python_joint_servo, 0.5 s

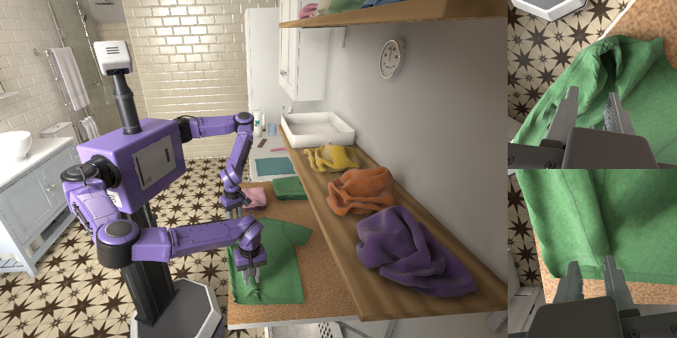R joints 81 31 82 79 -68 -92 -50, 563 -140 923, 0 0 -100, 79 61 0, 26. L joints 93 39 69 120 58 86 22, 389 99 941, 0 0 -100, 56 83 0, 32. Torso joints 838. Base. Camera 815 -671 1647, -35 81 -47, 93 38 -3
right.servo_j([1.419, 0.535, 1.439, 1.386, -1.189, -1.605, -0.875])
right.gripper.move(0.026)
left.servo_j([1.629, 0.683, 1.197, 2.088, 1.010, 1.494, 0.385])
left.gripper.move(0.032)
torso.move(0.838)
base.move(0.000, 0.000, 0.000)

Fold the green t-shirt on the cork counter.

right.servo_j([1.404, 0.519, 1.442, 1.379, -1.204, -1.598, -1.004])
left.servo_j([1.572, 0.719, 1.222, 2.114, 0.943, 1.518, 0.727])
